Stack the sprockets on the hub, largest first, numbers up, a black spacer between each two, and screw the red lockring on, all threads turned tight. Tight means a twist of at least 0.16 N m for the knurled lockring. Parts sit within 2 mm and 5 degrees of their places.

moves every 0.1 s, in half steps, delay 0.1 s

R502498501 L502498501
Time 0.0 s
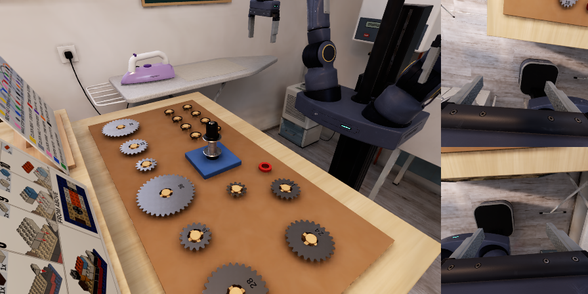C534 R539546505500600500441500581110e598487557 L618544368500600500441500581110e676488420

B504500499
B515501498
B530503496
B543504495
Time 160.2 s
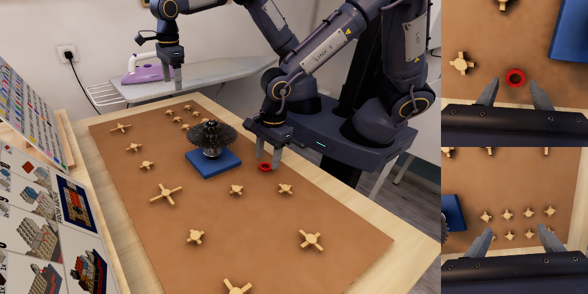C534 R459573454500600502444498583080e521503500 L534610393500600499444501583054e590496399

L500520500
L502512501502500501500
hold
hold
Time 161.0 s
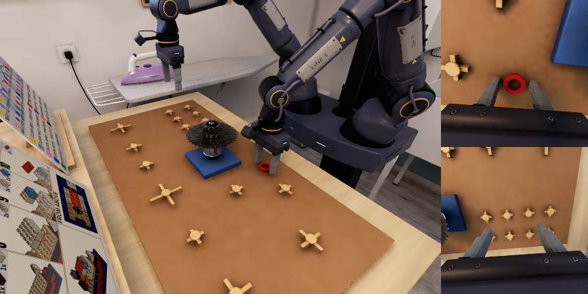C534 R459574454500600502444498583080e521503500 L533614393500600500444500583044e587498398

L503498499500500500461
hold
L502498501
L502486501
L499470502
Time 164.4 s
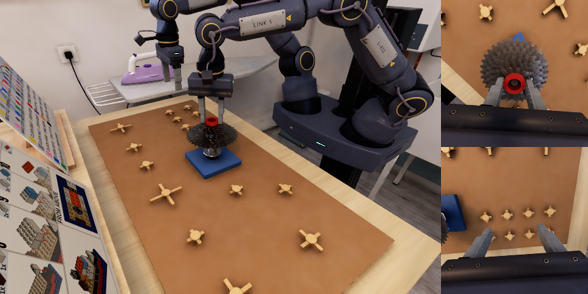C534 R459574454500600502444498583080e521503500 L494581403500600500401500514038e571510413

hold
hold
L504502500500522500500
L504502500500550500500
L504502500500576500500
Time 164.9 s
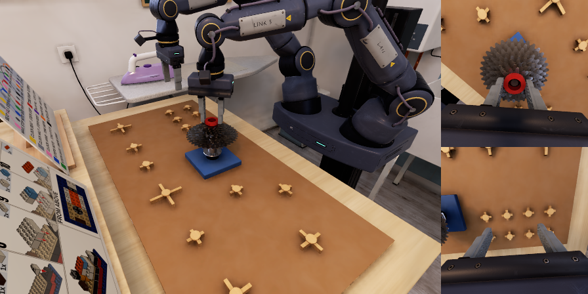C534 R459574454500600502444498583080e521503500 L494581403500600500403500526038e571510413

L504502500499592502500
L503502499500600500500
L503502499500602500500
L503502499500600500500
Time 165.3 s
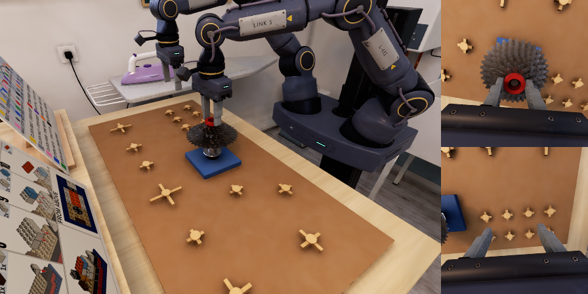C534 R459574454500600502444498583080e521503500 L494581403500600499441500581038e571510409

L503502499500604500500
L503502499499602502500
L503502499499602502500
L503502499500604500500
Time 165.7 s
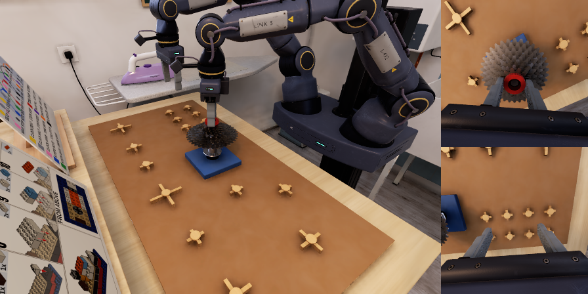C534 R459574454500600502444498583080e521503500 L494581403499600500514501599038e572510404

L503502499498604499500
L503500499497604501500
L502500501499602502500
L502500501499600502500
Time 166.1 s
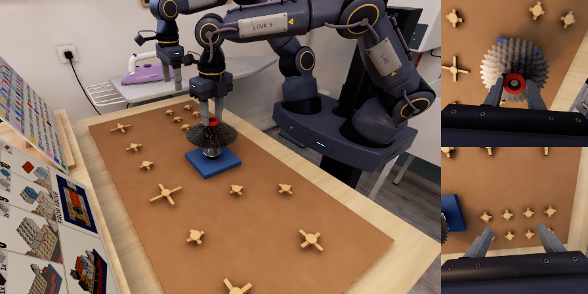C534 R459574454500600502444498583080e521503500 L494581403499600500580501560038e572511399

L502500501499602502500
L502500501499602502500
L504500501499602502500
L504500501499602502500
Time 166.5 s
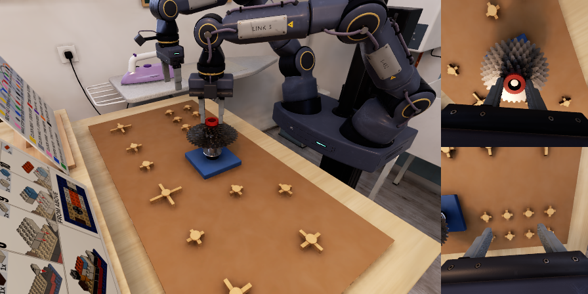C534 R459574454500600502444498583080e522502500 L494581403499600500599501488038e572513395

L504500501501600503500
L504500501501580503500
L504500501501562503500
L504500501501534503500
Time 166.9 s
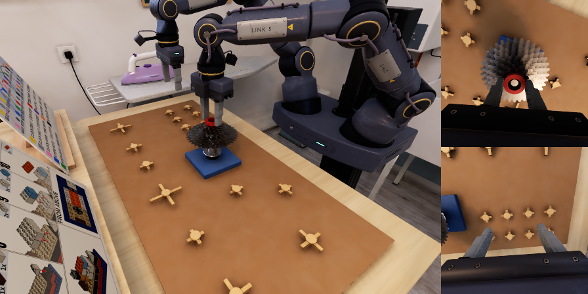C534 R459574454500600502444498583080e522502500 L494581403499600500570501428038e572514392

L504500501502510501500
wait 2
L504500501502500501510
L504502501
hold
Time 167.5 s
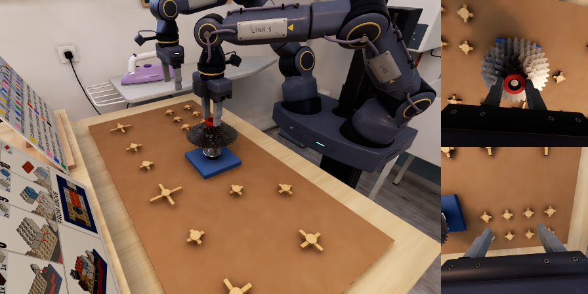C534 R459574454500600502444498583080e522502500 L494581403499600500563501422038e572515391

hold
hold
hold
hold
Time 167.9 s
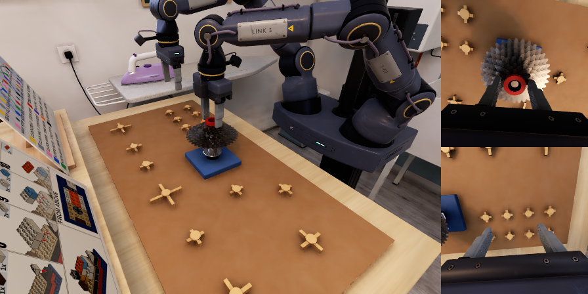C534 R459574454500600502444498583080e522502500 L494582403498600501563502422048e572515391

L503498499
L503498499500486500500
L503498499500464500500
L503498499500438500500
L503498499500412500500
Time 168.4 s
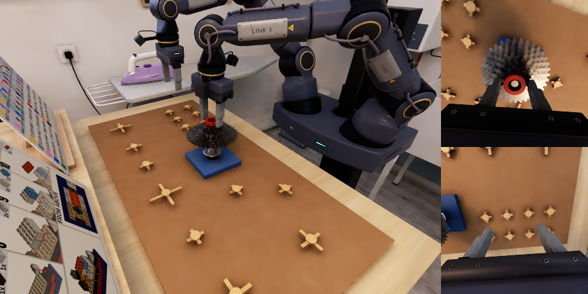C534 R459574454500600502444498583080e522503500 L494582403498600501576502435048e572514391

L504498501500400500500
L504498500500398500500
L503498499502396501500
L503498499502396501500
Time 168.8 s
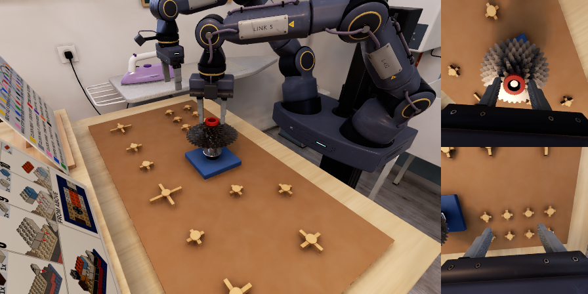C534 R459574454500600502444498583080e522502500 L494582403498600500600502505048e572512395

L503500499501396498500
L503500499501398498500
L503498499500396500500
L504498500500398500500
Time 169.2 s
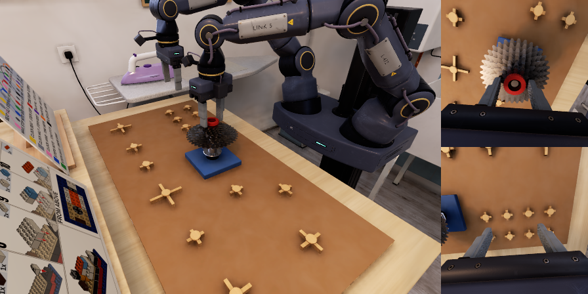C534 R459574454500600502444498583080e522503500 L494582403499600500567501575048e572511399

L504498501502396501500e498496527
L503498499502398501500
L503498499500398500500
L504500500500396500500
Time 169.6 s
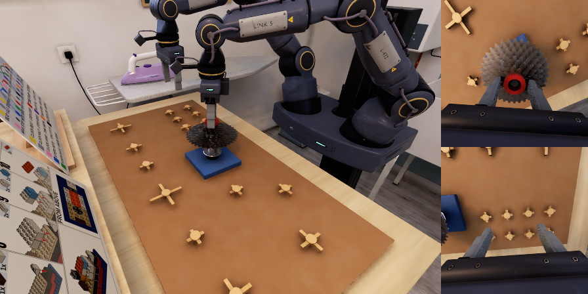C534 R459574454500600502444498583080e522503500 L494582403499600500504500600048e572510405

L504498501502396501500
L502498501502394501500
L503498499503396499500
L504500500503398499500
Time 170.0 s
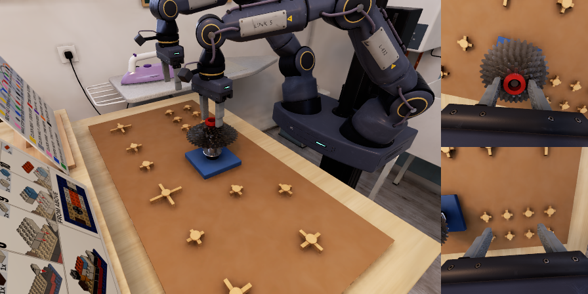C534 R459574454500600502444498583080e522503500 L494582403500600500424500565048e571509409

L504498500500396500500
L503498499500394500500
L502498501500398500500
L503498499500398500500
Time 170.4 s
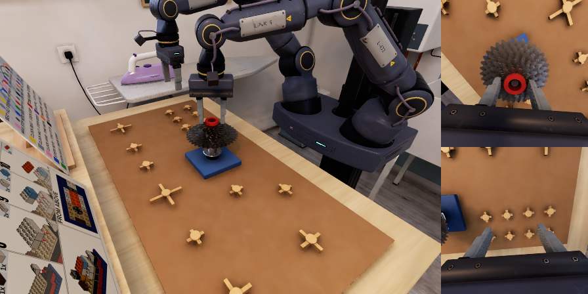C534 R459574454500600502444498583080e522503500 L494582403500600500400500492048e571510414

L504498501502396501500
L504500500502398501500
L503500499500408500460
L503498499500426500460
